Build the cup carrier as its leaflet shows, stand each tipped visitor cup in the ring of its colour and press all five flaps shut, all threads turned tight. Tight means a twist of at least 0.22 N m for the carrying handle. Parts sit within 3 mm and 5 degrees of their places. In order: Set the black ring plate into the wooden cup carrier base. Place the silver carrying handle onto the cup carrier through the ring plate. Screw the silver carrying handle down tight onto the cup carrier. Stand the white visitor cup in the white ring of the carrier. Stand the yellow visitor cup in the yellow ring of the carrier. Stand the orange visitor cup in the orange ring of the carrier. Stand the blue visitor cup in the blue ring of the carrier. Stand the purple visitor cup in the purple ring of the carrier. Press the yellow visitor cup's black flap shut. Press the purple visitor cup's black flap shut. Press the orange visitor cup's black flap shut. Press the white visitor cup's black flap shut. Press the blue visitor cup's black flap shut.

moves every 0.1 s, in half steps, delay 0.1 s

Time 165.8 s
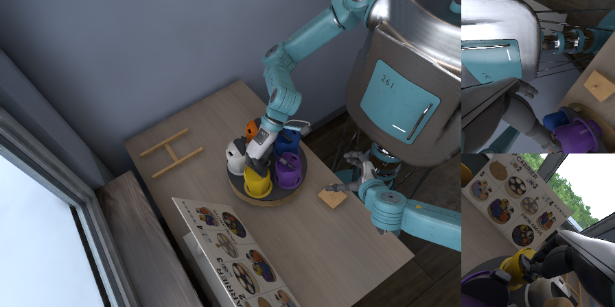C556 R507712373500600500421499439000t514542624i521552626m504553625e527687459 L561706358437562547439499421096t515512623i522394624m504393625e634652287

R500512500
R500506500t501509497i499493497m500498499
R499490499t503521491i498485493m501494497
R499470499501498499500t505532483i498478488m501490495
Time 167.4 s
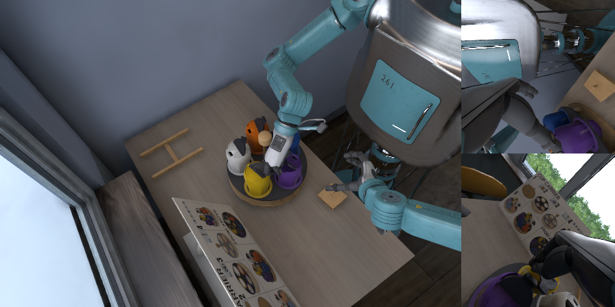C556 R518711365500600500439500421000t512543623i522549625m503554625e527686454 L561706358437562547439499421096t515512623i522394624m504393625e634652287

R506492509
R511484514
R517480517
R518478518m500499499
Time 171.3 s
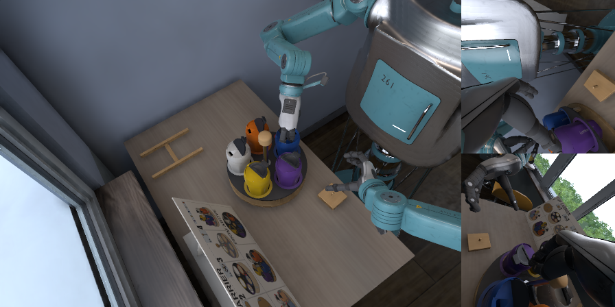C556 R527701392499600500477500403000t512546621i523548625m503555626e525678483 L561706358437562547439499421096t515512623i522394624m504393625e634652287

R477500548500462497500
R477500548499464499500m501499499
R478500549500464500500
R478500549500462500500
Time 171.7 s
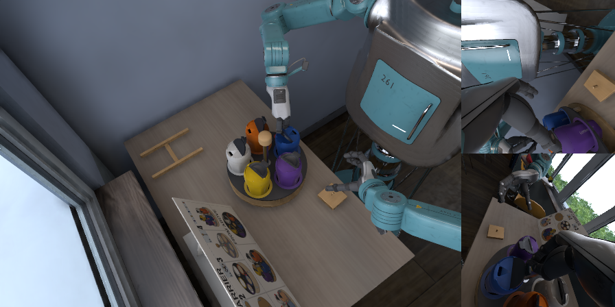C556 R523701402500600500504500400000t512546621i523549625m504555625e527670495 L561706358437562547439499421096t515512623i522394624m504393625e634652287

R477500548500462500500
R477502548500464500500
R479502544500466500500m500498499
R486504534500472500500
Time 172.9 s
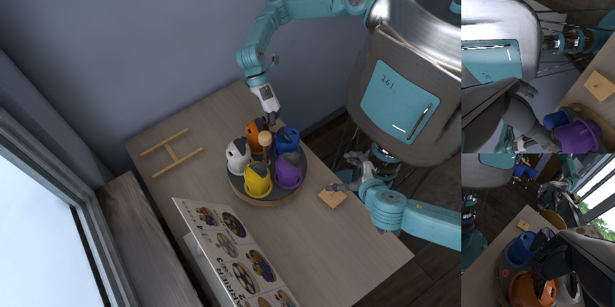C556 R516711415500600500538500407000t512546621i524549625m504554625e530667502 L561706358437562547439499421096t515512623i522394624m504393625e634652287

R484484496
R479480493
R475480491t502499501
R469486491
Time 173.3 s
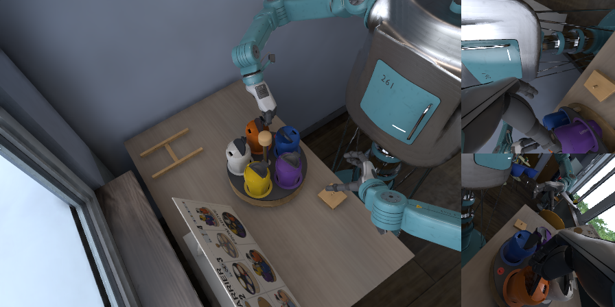C556 R512707414500600500538500407000t512546622i524549625m504554625e528667499 L561706358437562547439499421096t515512623i522394624m504393625e634652287

R462494490i499500500
R456506487
R452516486
R453524487
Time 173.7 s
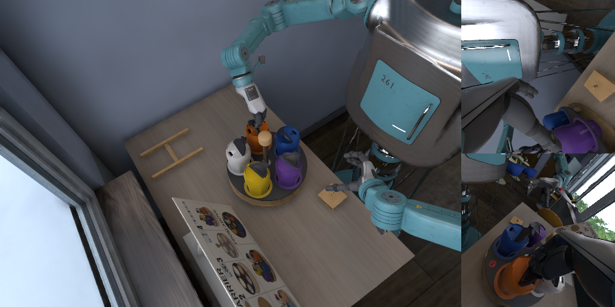C556 R502708411500600500538500407000t512546622i523549625m504554625e525669493 L561706358437562547439499421096t515512623i522394624m504393625e634652287

R462530490
R477526494t501499500
R493518499i501500500
R500510500
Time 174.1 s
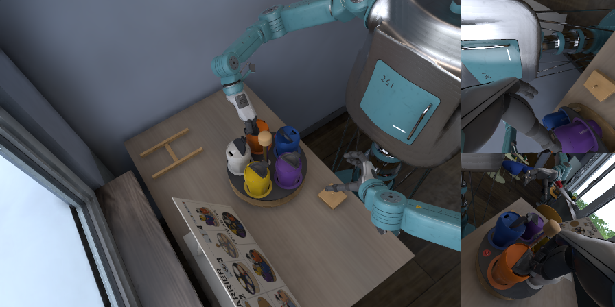C556 R497713410500600500538500407000t512545622i523549625m504554625e524672489 L561706358437562547439499421096t515512623i522394624m504393625e634652287

R500504500m500499500
R499488501
R496468501501500496500
R487454499507500487500
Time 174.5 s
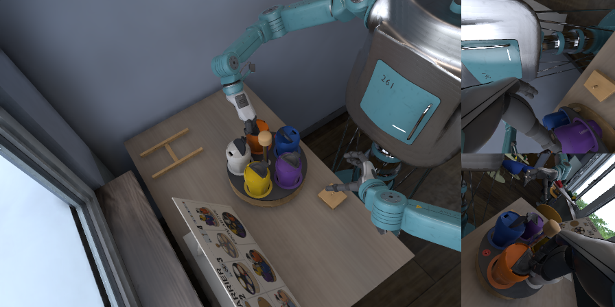C556 R497710410501600500538500407000t512545622i524549625m504554625e523671489 L561706358437562547439499421096t515512623i522394624m504393625e634652287

R480454494513500479500t501500500
R482462482514500475500
R492474469514500472500i499500500
R507486456514500472500
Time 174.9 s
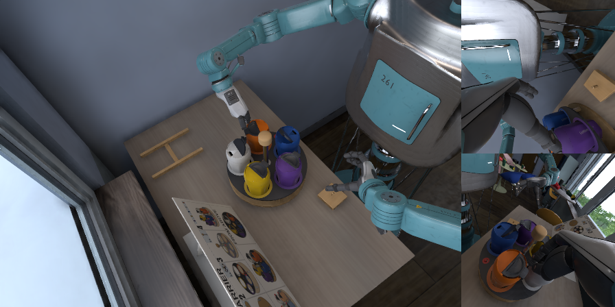C556 R494702407519598510538502408000t512545622i523549625m504554625e518668476 L561706358437562547439499421096t515512623i522394624m504393625e634652287

R517494449513500476500
R519498453511500483500
R514506466507500490500
R507530484503500494500
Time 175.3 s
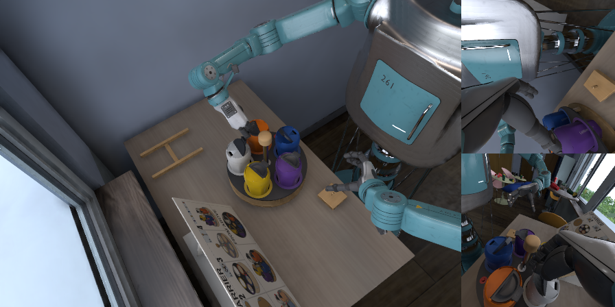C556 R498701398532593518539504408000t512545622i523549625m504554625e516667463 L561706358437562547439499421096t515512623i522394624m504393625e634652287

R501550496
R500550500
R500536500
hold
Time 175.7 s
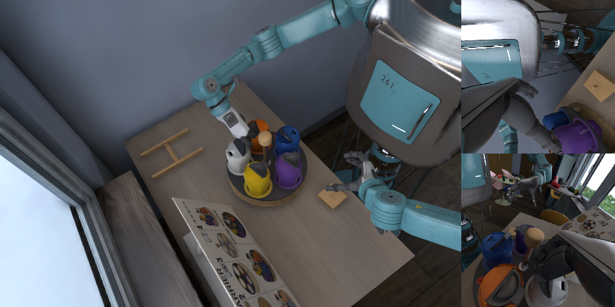C556 R498711397533593518539504408000t512545622i523549625m504554625e517671462 L561706358437562547439499421096t515512623i522394624m504393625e634652287

R497502500
R492490497
R487482493
R482480490
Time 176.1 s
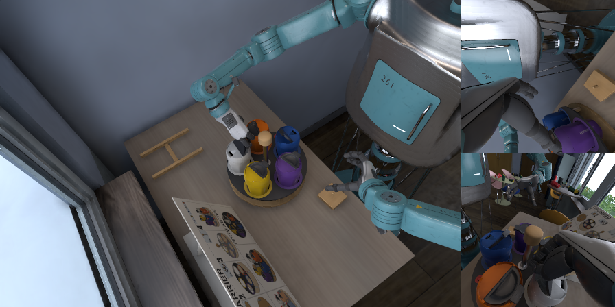C556 R497709397533593518539504408000t512545622i523549625m504554625e517670460 L561706358437562547439499421096t515512623i522394624m504393625e634652287

R479480487500500503500
R480486489496500510500
R483494491493500516500
R486496494490500518500
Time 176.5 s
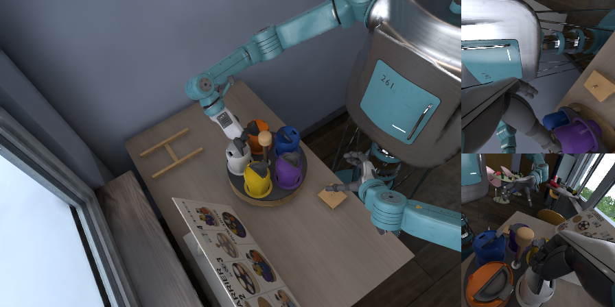C556 R493706394527595515539504408000t512545622i523549625m504554625e516667458 L561706358437562547439499421096t515512623i522394624m504393625e634652287

R484498493490500518500
R483502491489500520500
R480508489487500521500e501500518
R479510490487500524500
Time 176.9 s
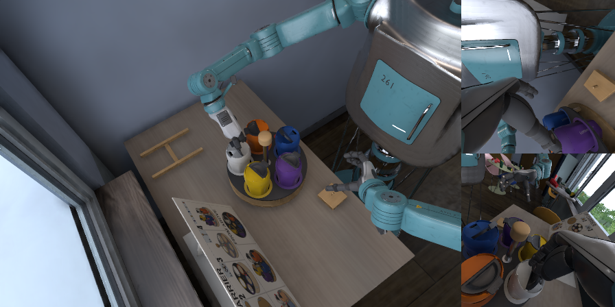C556 R488707392513599507538502408000t512545622i523549625m504554625e516668462 L561706358437562547439499421096t515512623i522394624m504393625e634652287

R477512489489500523500
R472522483491500517500
R468528481493500510500
R479524487
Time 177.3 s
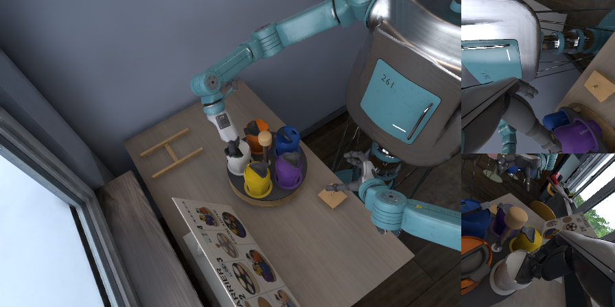C556 R482711388501600500538500408000t512545622i523549625m504554625e517669461 L561706358437562547439499421096t515512623i522394624m504393625e634652287

R492518497
R500510500
R501508501501500501500
Ri501500500
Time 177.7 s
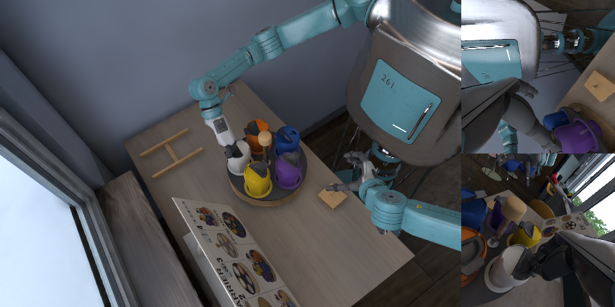C556 R481713388500600499538500408000t512545622i523549625m504554625e517670460 L561706358437562547439499421096t515512623i522394624m504393625e634652287

hold
Rt501500500
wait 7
Ri500501500
hold
hold
hold
hold
hold
hold
Rt502500500
Ri499500500
hold
hold
hold
hold
hold
Rt501500500
hold
hold
hold
hold
hold
hold
R500484503 L487498510500494494500t500495501i499504501m500503500
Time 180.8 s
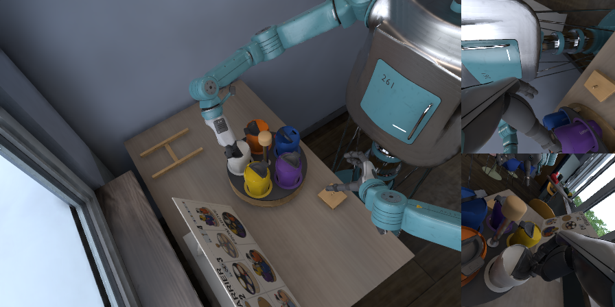C556 R481713388500600500538500408000t512545621i523549625m504553625e517670460 L561706358437562547439499421096t515512623i522394624m504393625e634652287

R499458504t501499501i501501501m500500501 L474494520499488487500t500489501i499512501m500508500
R490432515500506500500t500486504i503512504m500512503 L463490531499482482500t500485501i500516501m500513500
R479426535500514500500t499462504i503535504m499531504 L456488538497478477500t500487500i500514500m500513500
R464434558500522500500t501449500i501550499m500544501 L452490542496474476500t499489500i500513500m500513500e432460522
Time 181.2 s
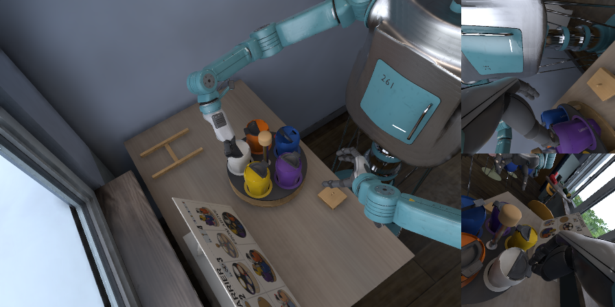C556 R480703390499600500535500406007t512537624i525557627m503561627e515665464 L555705363440569541448505415078t516499625i521409625m504404625e625649289

R450448575499530499500t502460497i499538497m501539497 L447488544496474476500t499488500i500513501m500512501
R444456583499534499500t502475496i497524495 L447488544497474475500t500487500i500513500m500512500
R446458585501534499500i497511497 L449488545497472475500t500489500i500512500m500512500
R447458580501532499500t501496499m500503499 L452490542496472476500t500490500i500513500m500512500
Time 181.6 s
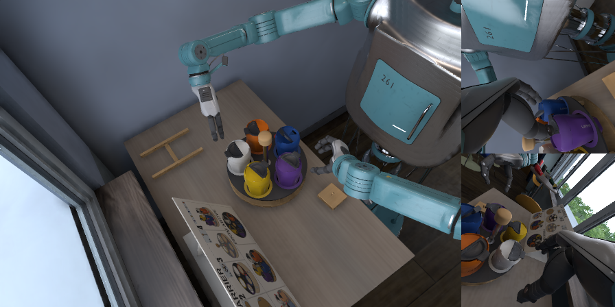C556 R469692406500600499514500401096t514490623i524601626m504605626e515660475 L544703371447580528467511406047t515484625i521425626m504419625e610639296

R450460575500530500500 L453490541496474476500t500491500i500512500m500512500
R461468561500524500500i499502499 L454492539497474475500t500490500i500506500m500512500
R473478544501516501500t501500501 L454494539497472475500t500490500i500505500m500510500
R486490520501508501500 L457494537497472475500t501493498i500507498m500502499
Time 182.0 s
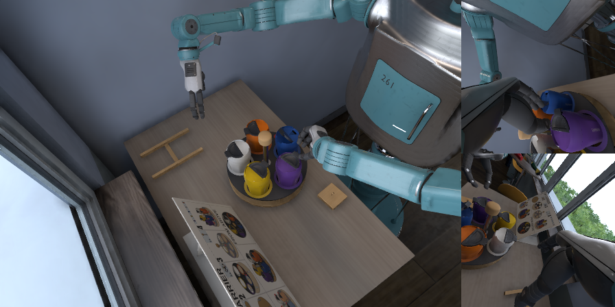C556 R460684420500600500494500400096t515488622i522604625m504606625e515656481 L535702380459590516488512401022t515473625i521437626m504434625e597630308

R494498506 L460494537497474475500t500499500i500502500m500502500
R500500500 L462496535496474476500t500498499i500502499
R500500500500500500500 L463498534496474476500t501486496i500508497m500506498
L463498534497474475500t500499500i500499500m500502500
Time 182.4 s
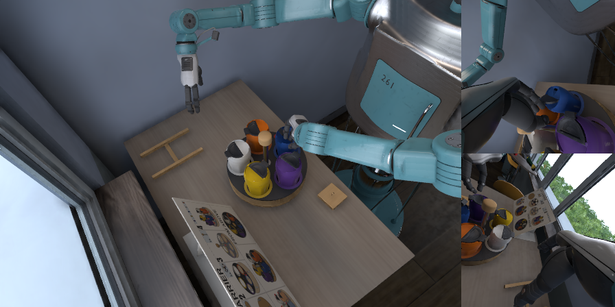C556 R459683422500600500492500400096t516488623i521603625m504606625e515656481 L527701387474596507510510401013t515468624i521441625m504438625e588624322

L466500534497474475500t500497499i500501500m500502499e470498561
Re500494506 L467500532496474476500t501490497i499506498m500504499e473508555
L469500531496476479500t500501500i500499500m499500500e477514551
L474498525497480483500t499507503i500494502m500498502e481512544
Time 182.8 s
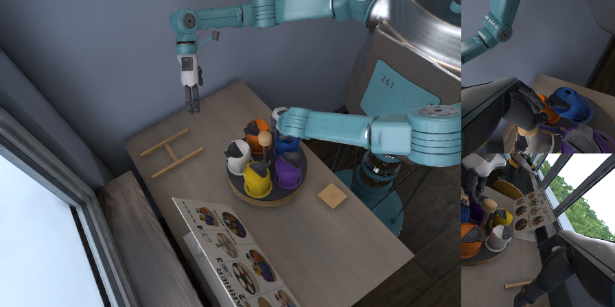C556 R459684422500600500492500400096t516488623i521603625m504606625e515655482 L520701394492600501530504405000t516458621i520447623m504442624e582625334

L483500517499486487500t499509503e487512530
L490502507500492494500
L496500501
Lm500500499
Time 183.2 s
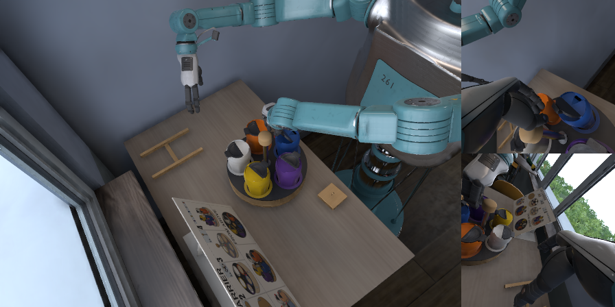C556 R459684422500600500492500400096t516488623i521603625m504606625e515655481 L517701397500600500538500408013t515467624i521439625m504439626e580627338

Lt500497500i500503500m500504499
Lt500495500i500505500m500506500
Lt500495500i500506500m500505500
Lt500495500i500506500m500505500
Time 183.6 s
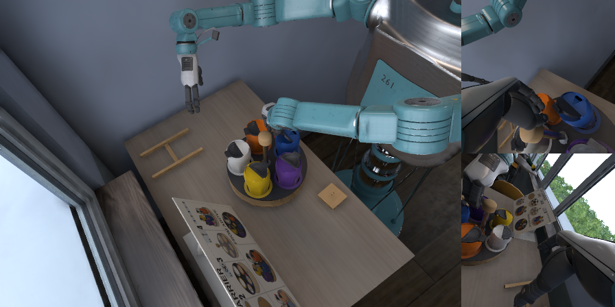C556 R459683422500600500492500400096t516488623i521603625m504606625e515655481 L517701397500600500538500408006t515464624i521443626m504444626e580627338

Lt500496500i500506500m500505500
Lt500495500
Lt500496499i500505498m500502499
Lt502485494i499511495m500505497
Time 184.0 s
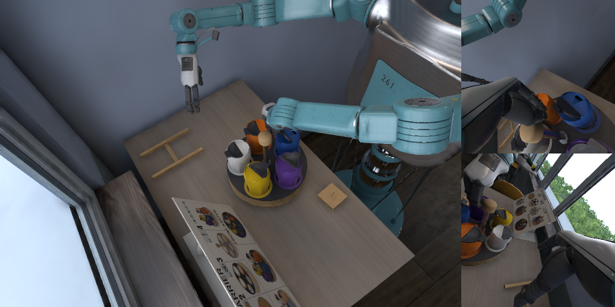C556 R459683422500600500492500400096t516488623i521603625m504606625e515655481 L517701397500600500538500408000t515459625i521448626m504449626e580627338

Lt502482493i499513495m500506497
Lt501490497i499507498m500503499
Lt501498499i500503499m500500501
Lt501499499i500502499
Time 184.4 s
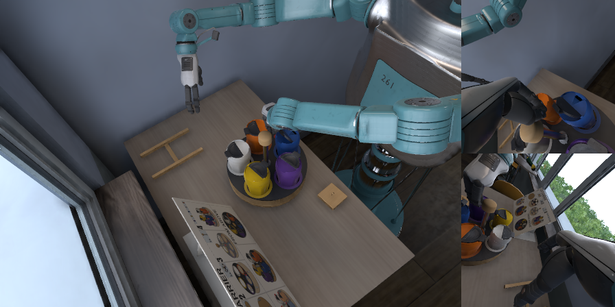C556 R459683422500600500492500400096t516488623i521603625m504606625e515655481 L517701397500600500538500408000t514457624i521449626m504451625e580627338

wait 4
Lt501496499i500499500
hold
hold
L500518500
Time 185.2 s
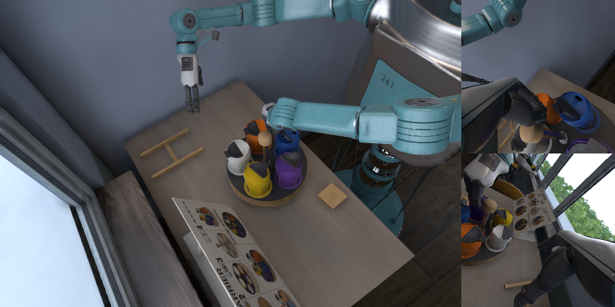C556 R459683422500600500492500400096t516488623i521603625m504606625e515655481 L517701397500600500538500408000t514460624i521452625m504450625e580627338

L500544500e497540494
L500552500t500496498e496554493
L500542500e499546493
L500522500i501499500e499530496
